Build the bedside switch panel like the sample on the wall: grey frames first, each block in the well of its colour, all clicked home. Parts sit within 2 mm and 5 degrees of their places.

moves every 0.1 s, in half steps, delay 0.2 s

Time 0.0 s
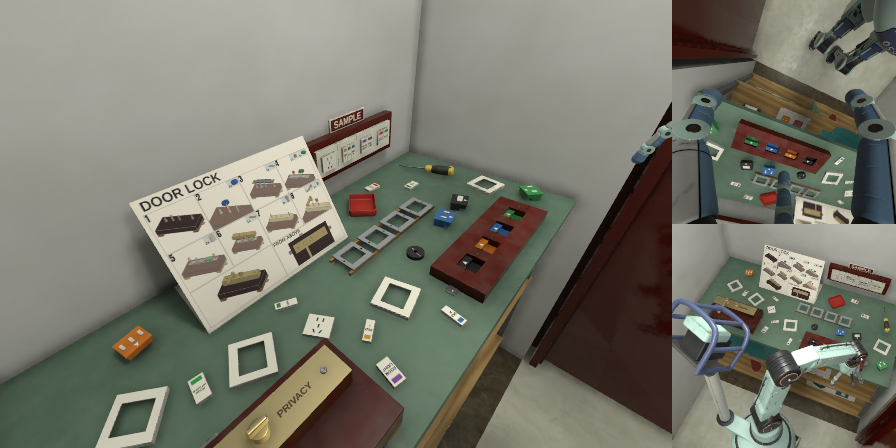C537 R659568375500600500422500437142t500418647i571541647m429541647e660475294

hold
B504502500
B513507500
B525513500
B537519500
B546524500
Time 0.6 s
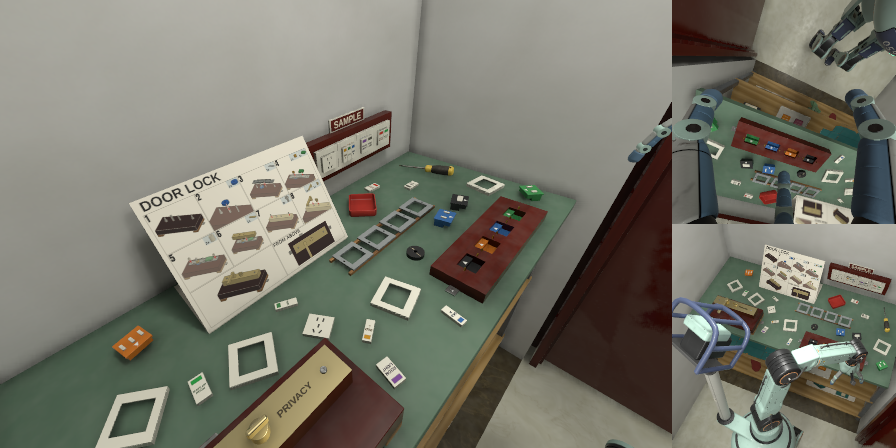C537 R656568376499600500422499437142t500418647i571541647m429541647e657475295

B552528500
B554529500
B552528500
B546524501
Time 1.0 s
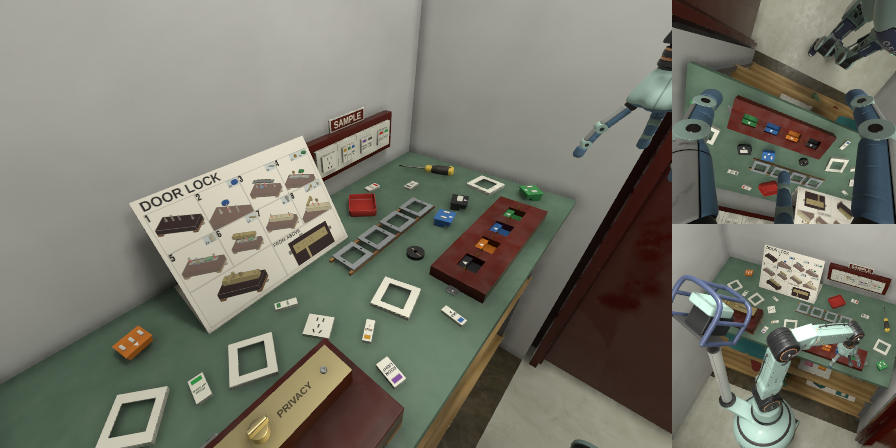C537 R634568386500600500422499437142t500418647i571541647m429541647e638475304

B538520501
B528515500
B517509500
hold
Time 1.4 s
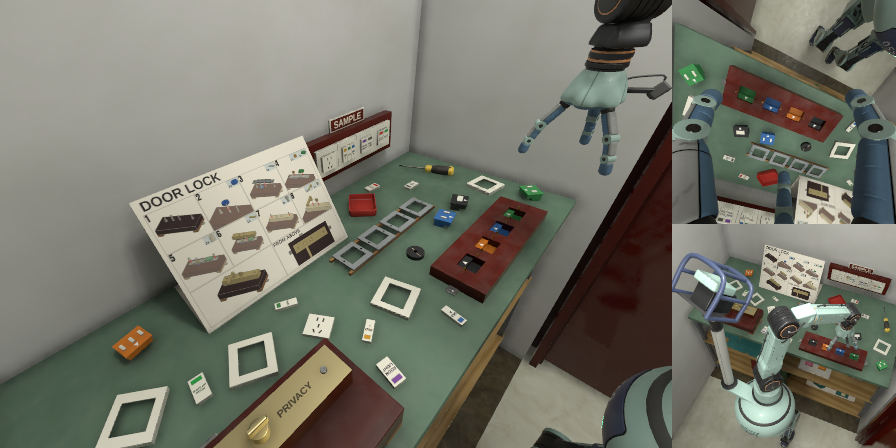C537 R613568395500600499422500437142t500418647i571541647m429541647e616475313

hold
hold
hold
hold
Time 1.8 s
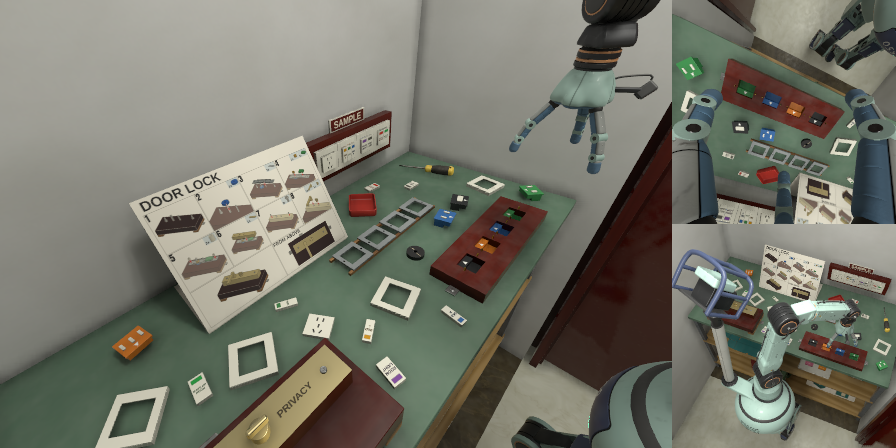C537 R611568395500600499422500437142t500418647i571541647m429541647e612475315

hold
hold
R496504504t500503500i497498500m503498500
R485512513t500512500i490494500m510494500
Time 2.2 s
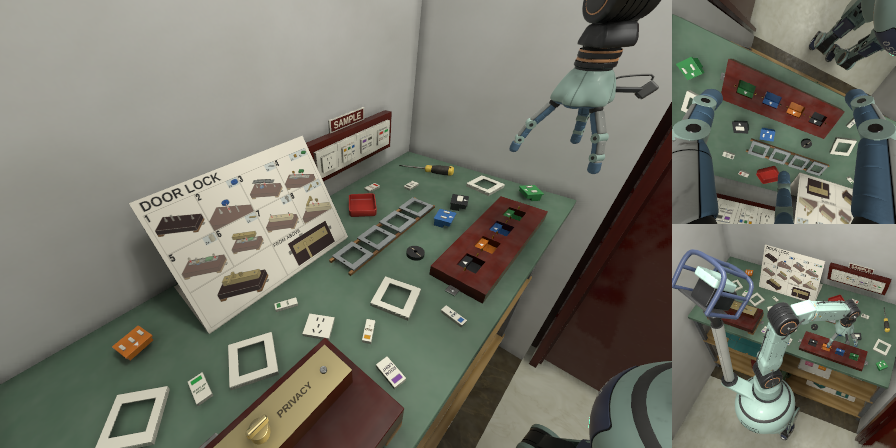C537 R611568396500600500422500437142t500418647i571541647m429541647e612475315

R466530531500498500500i490494500m510494500
R449546546500496500500t500510499i491495499m509495499
R438558557t500506500i491495500m509495500
R431564564502496500500t500505500i490495500m510495500
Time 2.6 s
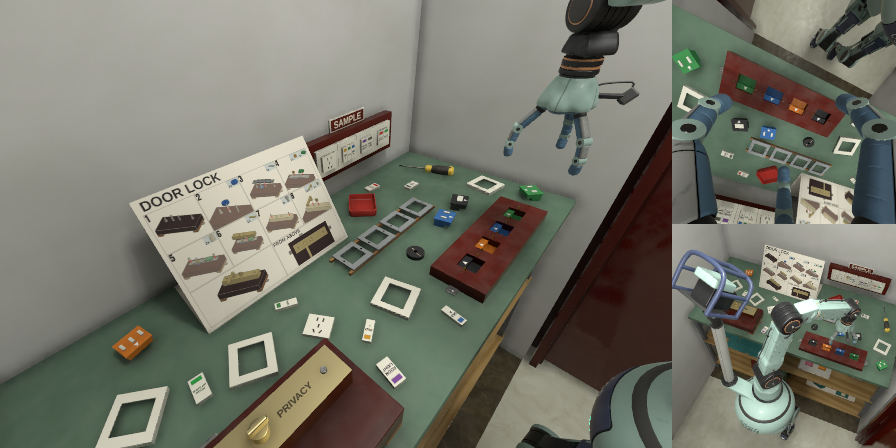C537 R606573400500600499423500436124t500430647i561535647m439535647e611476319

R427564566t500505500i491495500m509495500
R427564566502498502500t500507500i496498500m504498500
R427566566500496502500t500508500i498498500m502498500
R427566566t500499500i496497500m504497500
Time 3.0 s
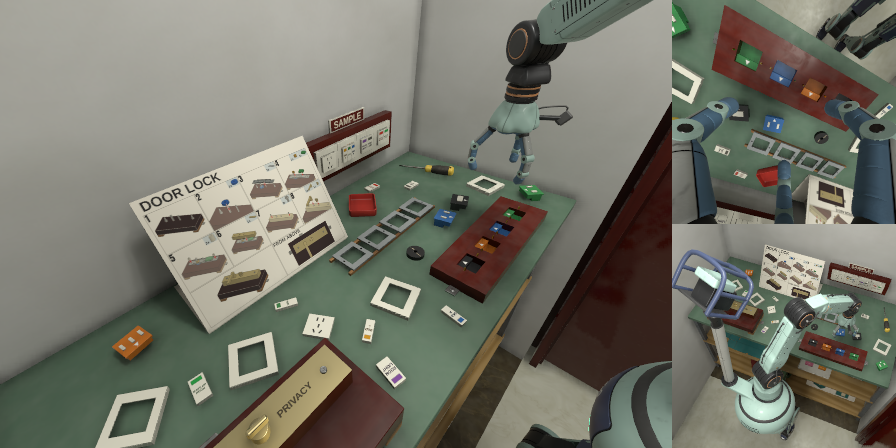C537 R591586414501600499425500434103t500437647i550529647m450529647e606484336

R427568566502496502500t500504500i487493499m513493499
R427566566t500501500i499500500m501500500
R427566566502498502500t500504500i503502500m497502500
R427566566502496502500
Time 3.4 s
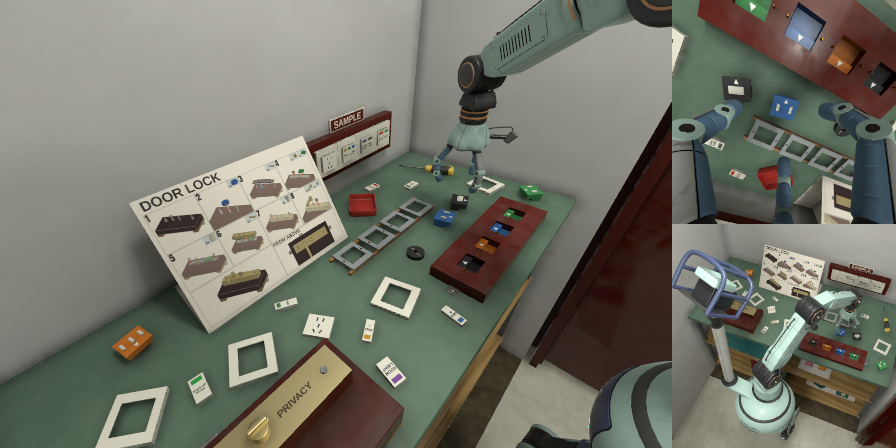C537 R575601428500600499427500432088t500442647i543525646m458525646e598498352

R433566561i503502500m497502500
R440566555502496500500
R457564539
R476560524
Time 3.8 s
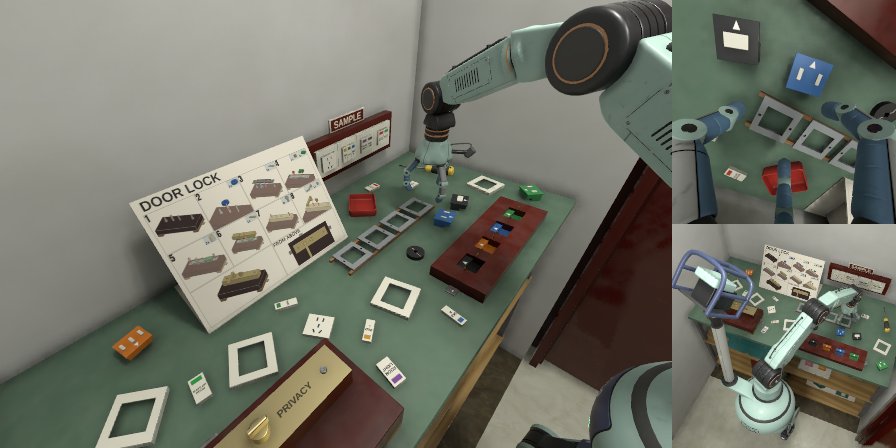C537 R560615442500600499428500430095t500444647i548528647m452528647e589518365

R491536511502500502500
hold
hold
hold
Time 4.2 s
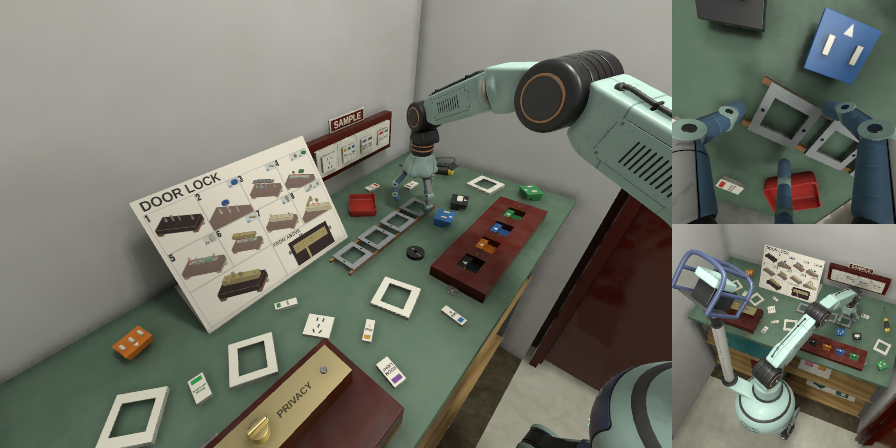C537 R555625446500600499429500430095t500444647i548528647m452528647e585533371

hold
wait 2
R500506498
R500514496
R500526498
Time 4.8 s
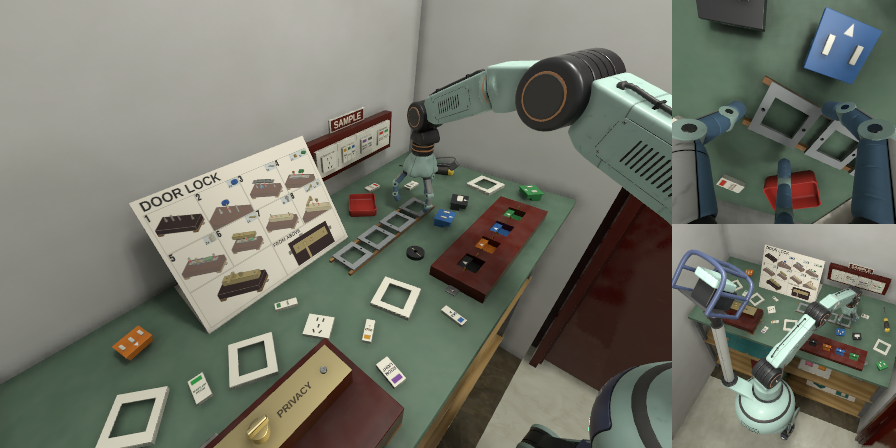C537 R555625446500600500429500430095t500444647i548528647m452528647e585532371

R500534498500502500500
R500528500
R500518500
R500508500
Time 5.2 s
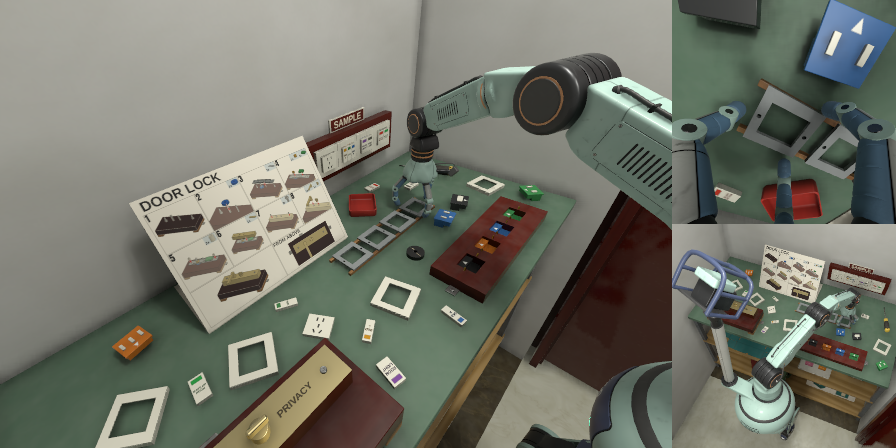C537 R555630446500600500429500430095t500444647i548528647m452528647e585535371

hold
hold
R500498500i501500500
R500494500t500506500i495497500m505497500
Rt500512500i490494500m510494500
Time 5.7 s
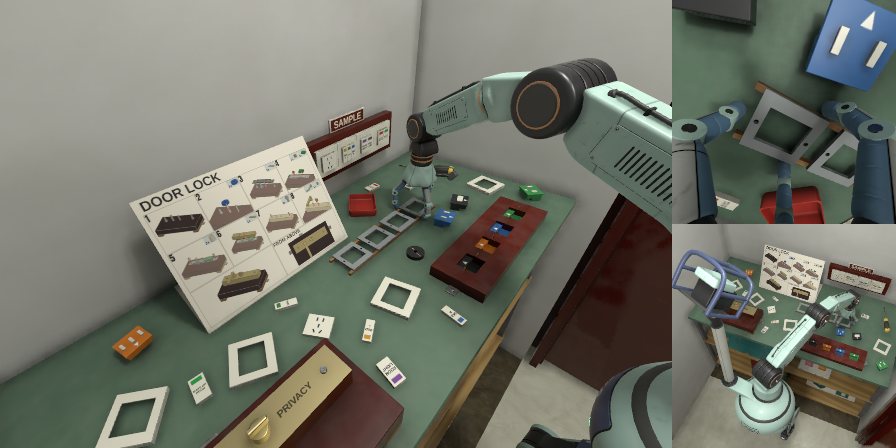C537 R555632446500600500428500430095t500444647i548528647m452528647e585536372

Ri490494500m510494500
Rt500499500i499500500m501500500
Rt500500499i495498499m506498499
Rt500504499i490495499m510495499
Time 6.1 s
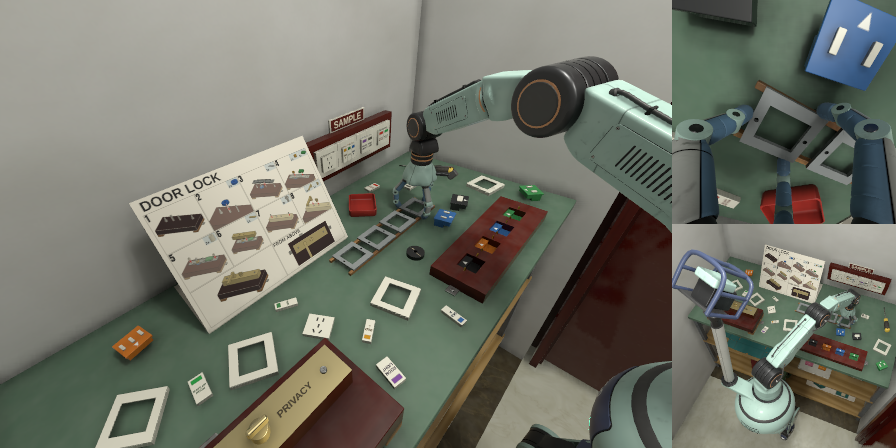C537 R555632446500600500428500430085t500451647i545525647m455525647e585535371

Rt500507499i488494499m512494499
Rm512494499
Ri488495499
hold
Ri488496499m512496499
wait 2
R500490500
R500474500m513496499
R502450494
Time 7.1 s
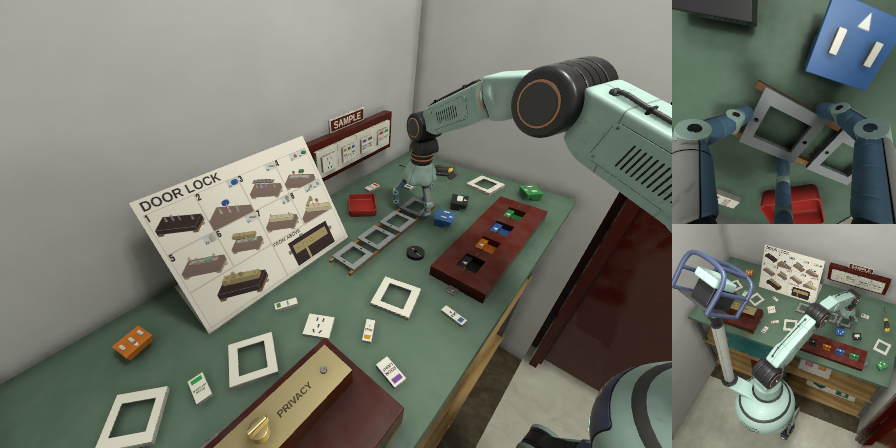C537 R555631446500600500428500430081t500453646i543523647m456523647e585535371

R505434484
R512446453
R520468422i488497499
R526484396
